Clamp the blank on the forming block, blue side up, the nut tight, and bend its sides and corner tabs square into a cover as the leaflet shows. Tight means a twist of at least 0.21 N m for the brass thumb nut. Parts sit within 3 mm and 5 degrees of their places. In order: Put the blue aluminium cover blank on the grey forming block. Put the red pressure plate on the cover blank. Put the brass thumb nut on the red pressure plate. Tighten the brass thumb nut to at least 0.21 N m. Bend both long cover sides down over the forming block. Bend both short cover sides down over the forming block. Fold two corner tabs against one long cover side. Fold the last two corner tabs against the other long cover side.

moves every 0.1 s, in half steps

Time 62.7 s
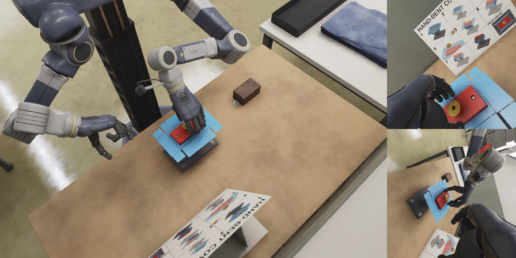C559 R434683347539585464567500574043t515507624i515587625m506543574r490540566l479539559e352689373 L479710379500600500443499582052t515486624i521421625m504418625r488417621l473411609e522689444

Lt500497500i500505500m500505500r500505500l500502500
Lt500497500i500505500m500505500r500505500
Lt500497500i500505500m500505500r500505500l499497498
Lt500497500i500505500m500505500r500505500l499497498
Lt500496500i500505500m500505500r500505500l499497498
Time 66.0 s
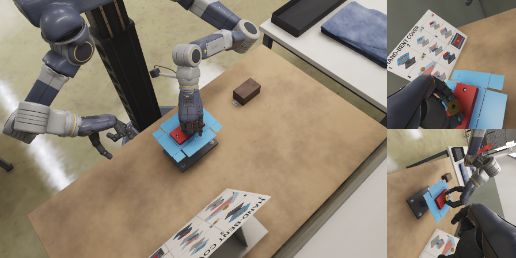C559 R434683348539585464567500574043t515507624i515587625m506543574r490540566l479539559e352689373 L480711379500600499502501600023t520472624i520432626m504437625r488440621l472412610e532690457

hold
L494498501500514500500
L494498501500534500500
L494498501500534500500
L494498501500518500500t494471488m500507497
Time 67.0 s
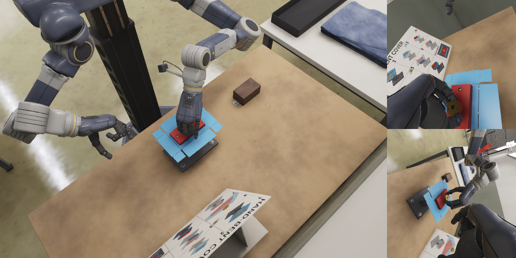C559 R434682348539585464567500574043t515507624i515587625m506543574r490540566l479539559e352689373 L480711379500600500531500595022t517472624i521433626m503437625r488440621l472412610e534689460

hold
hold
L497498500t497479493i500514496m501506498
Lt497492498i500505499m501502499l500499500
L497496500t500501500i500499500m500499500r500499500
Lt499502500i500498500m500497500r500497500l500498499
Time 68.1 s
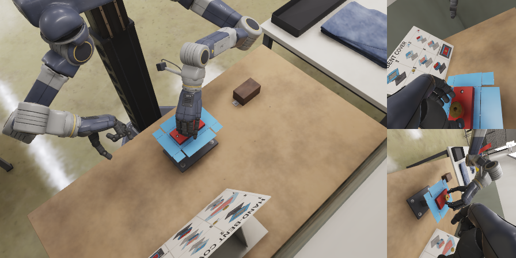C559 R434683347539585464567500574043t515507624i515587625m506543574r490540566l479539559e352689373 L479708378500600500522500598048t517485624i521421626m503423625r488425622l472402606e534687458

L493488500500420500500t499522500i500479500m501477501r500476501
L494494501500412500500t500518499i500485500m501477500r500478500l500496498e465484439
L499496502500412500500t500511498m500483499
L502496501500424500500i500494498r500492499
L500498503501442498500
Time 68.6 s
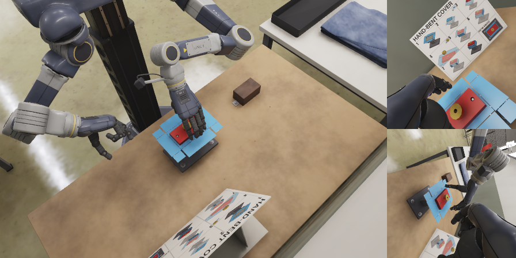C559 R434683347539585464567500574043t515507624i515587625m506543574r490540566l479539559e352689373 L478706378499600499448500586096t516511623i521397625m504394625r488394622l472396603e524685443

L499500504501468498500
hold
L502500504500498500500
Li500497499
L500498503
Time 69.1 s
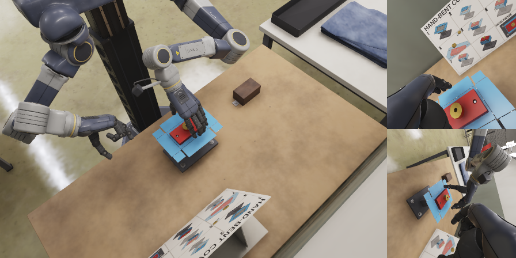C559 R434683348539585464567500574043t515507624i515587625m506543574r490540566l479539559e352689373 L478706378499600500436500577096t516512623i521397625m504393625r488393622l472396602e521685440

L499498502
L499508502
L500528503
L503542502501500498500
L502544501e504514512
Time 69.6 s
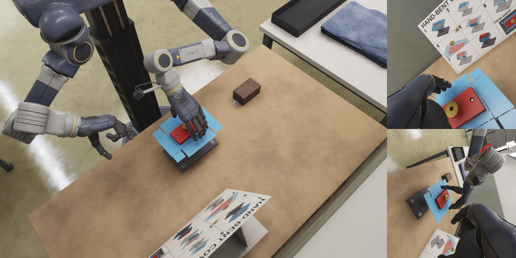C559 R434683347539585464567500574043t515507624i515587625m506543574r490540566l479539559e352689373 L478710378500600500436500577096t515512623i521395625m504393625r488393622l472396602e521687442

L500536503
L500526503
L499524504
L500532503m501500501
L502538504
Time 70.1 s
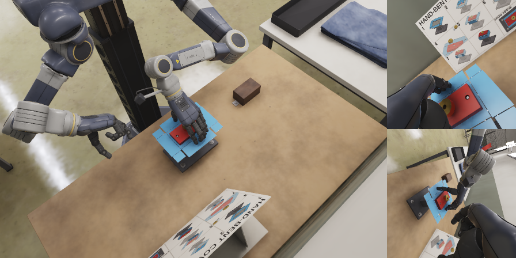C559 R433682348539585464567500574043t515507624i515587625m506543574r490540566l479539559e352689373 L478716378502600498436503577096t515513622i521395625m503393624r488393622l472396602e521689444

L501546506m501500502
L499552504t500498501
L499556504504502501500
L499558509t501495502m501505502
L499556509t502489504m501506502
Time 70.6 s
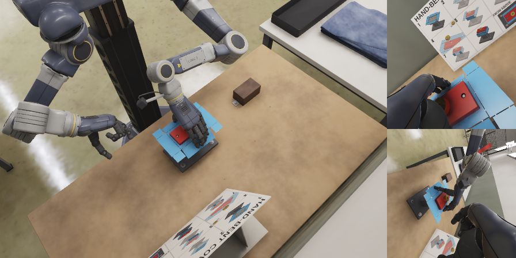C559 R433683348539585464567500574043t515507624i515587625m506543574r490540566l479539559e352689373 L479720377501600499436501577096t514522619i521391623m504389624r488392621l472396602e521692445

L500548507t502485505m500507502r500502500
Lt502482506i500505502m500508502
Lt502480507i500506502m500509502
Lt502480506r500503501
Lt501480506i500507502m500509501
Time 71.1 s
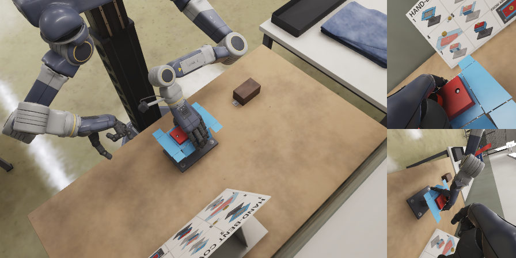C559 R434683348539585464567500574043t515507624i515587625m506543574r490540566l479539559e352689373 L479726377501600500437501577096t515519621i521391623m505391625r488392621l472396602e521694447

Lt501480506m500509502r499503501
L500510503505500503500t500476506i500514504m499508501r500504501l500505503
L503504502513500509500t500466506i499519505m499510501r500505501e501492496
L504496501518498515500t501456504i499525505m500513501r501506502l500503502
L506492499522498518500r500505501
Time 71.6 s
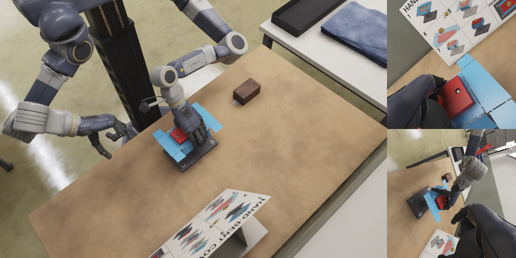C559 R433682348539585464567500574043t515507624i515587625m506543574r490540566l479539559e352689373 L478725378496600505437494578096t515512623i521396625m504395625r488396622l472399604e521692446

L507490497523498519500t501461503r500504501l500502501
L508488496522498518500m500506501r500501500l500503502
L507490497517500514500t500466502r500501500l500504502
L506494499509500509500
Lm500507500
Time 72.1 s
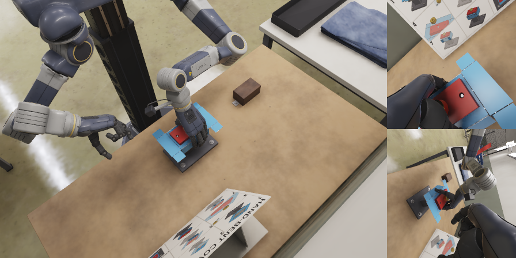C559 R434683348539585464567500574043t515507624i515587625m506543574r490540566l479539559e352689373 L478723378483596522440473575089t516504625i521400626m504399626r488400623l472402606e520691444

hold
hold
Lt499469501i500519503r500502500
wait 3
Lt498469501m500507501r500503500l499500500
hold
hold
L504496501493498495500
L502496504485498487500t498470501i500518502r500504501l500499500
L502496504480500483500e507498505
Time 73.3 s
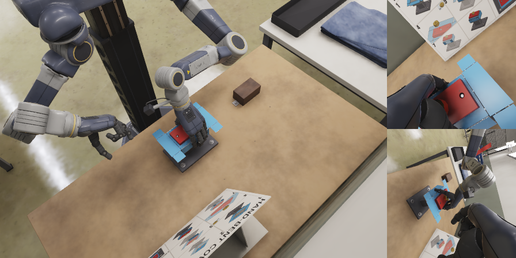C559 R434683347539585464567500574043t515507624i515587625m506543574r490540566l479539559e352689373 L478723378487598516438480576088t515505625i521403627m504402627r488402622l472402606e520691444

L501500506478500482500
L500502507477500481500t499468502i499514502m500503500r500501500
L500506507476500478500
L500508507475500477500
L500508507473502479500
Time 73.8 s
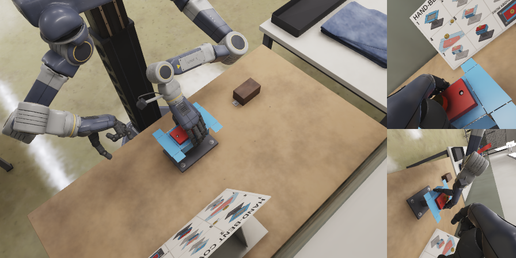C559 R434683348539585464567500574043t515507624i515587625m506543574r490540566l479539559e352689373 L478722378503600497436504577086t513505625i521403626m504404627r488404623l472402606e521692445

L500508507473502479500
L498504506473500479500e502500501
L499506504482500485500t502471501r500502500l500499500
hold
hold
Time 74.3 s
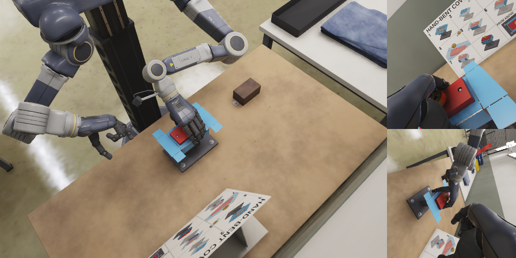C559 R434683347539585464567500574043t515507624i515587625m506543574r490540566l479539559e352689373 L478722378514598483438522575084t513502625i521402626m504404627r488403623l472402606e521692446

Lt503473501i499517502r500504500l500501500
hold
Rt500498500i501503500m500500504
Rt500492501i503509501m499502521
Rt500486500i506515500m499522542
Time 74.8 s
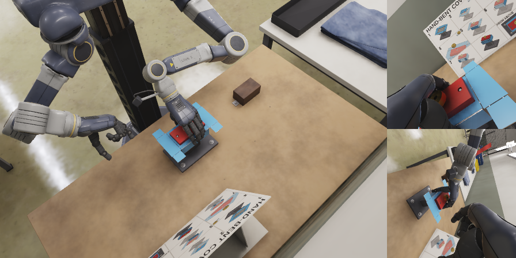C559 R434683348539585464567500574047t515504625i516590626m506543580r490540566l479539559e352689373 L478722378514598483438522576084t513502625i521402626m504404627r488403622l473406607e521692446

Rt500484498i506515498m500555545 Lt504473501r499504501l499496498
Rt500488498i506509498m501554529
Rm501541509
Rm501518500
hold
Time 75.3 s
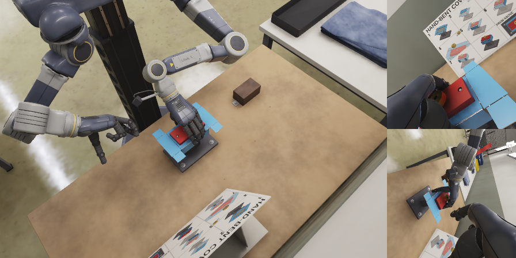C559 R434683348539585464567500574096t515488623i524603625m506604625r490540566l479539559e352689373 L478722378514598483438522576084t513502625i521402626m504404627r487404623l473405607e521692446

R502500504503504500500t500504501i500497500m500495500 Lt503480502i500512502r500503500l500497499
R513508509516520499500t500512501i500490500m500488500 Lt501493501i500504501m500501500r500501500l500499500
R522518513528536498500t500516501i500491500m500488500 L502500501t500501500i500499500m500499500r500499500
R528522515536544498500t500514501i500494499m500488500 Lt500501500i500499500
R528524515537546497500t500512500i500493499m500488500 L502494501498500499500r500499500
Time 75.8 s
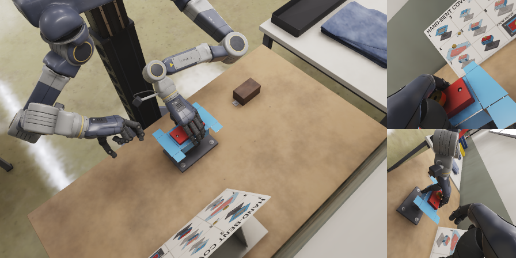C559 R438686350533590472582487555074t515503624i524592626m506592625r490540566l479539559e353693375 L478722378515597482438523575088t513505625i521400626m504403627r487403623l473405607e521692446

R528524515537546497500t500512500i500490500m500488500e502520518 L503474502508500506500m500499500
R528522515536546498500t500504500i500490500m500495500 L506452502518500513500
R527522517536546498500t500504500i500496500m500496500 L516436509523502519500t500497501i500501500
R527524517537546497500t500502500i500496500 L531432522525506523500
R526524516537546497500t500506499m500496499 L558440546521512522500t500501500m500498500r500498500l499496498e549484542
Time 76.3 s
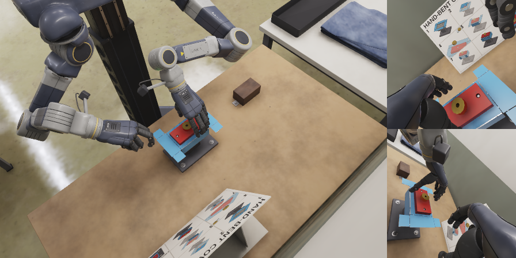C559 R446694354527596495596473503053t515513624i523581626m506580625r490540566l479539559e354699380 L483708381499600500439499579086t513503626i521401626m504402627r487402623l473405607e524688445

R526524516536546498500t500501500m500499500 L580456566513516519500t501503499i500498499m500497499r500497499l499493496e564500579
R527522517536546498500t500507499i500496499m500496499 L584474572497510525500t501504499r500496499e554532614
R527522517537546497500t500499500i500500499m500501500 L571490562480500532500t501503499i500498499e528562634
R524524514537546497500 L544506541467488536500t501503499i500498500m500499499l499496498e492584629
R522526513536546498500 L519518521460478536500m500499499r501499500
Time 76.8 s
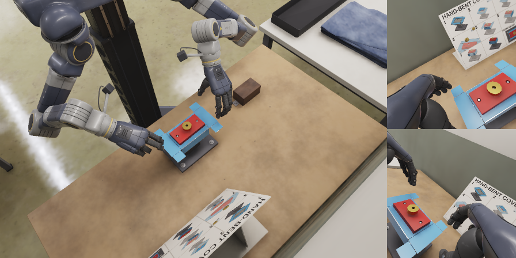C559 R453700358530594514588478458048t515516624i523579625m506579625r490540566l479539559e357706385 L499704395475596490443494582093t514507624i521399625m504399626r487398622l473401605e533699475

R524526514536544498500 L503522507464476531500
R524526514537546497500 L496518499468478524500m500499500
R524526514537546497500e526524516 L497510498481486513500
R521524515534542500500 L499504502
R513516509522526501500
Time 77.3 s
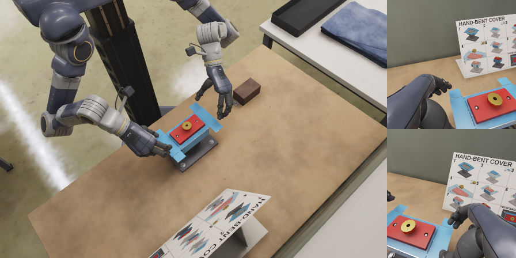C559 R460708363542585531560500420050t515515624i523580625m506579625r490540566l479539559e364713389 L499708395462585464431500573095t515508624i521398625m504398625r488398622l473400605e519715490

hold
R499498502500502500500
hold
L499498502
hold
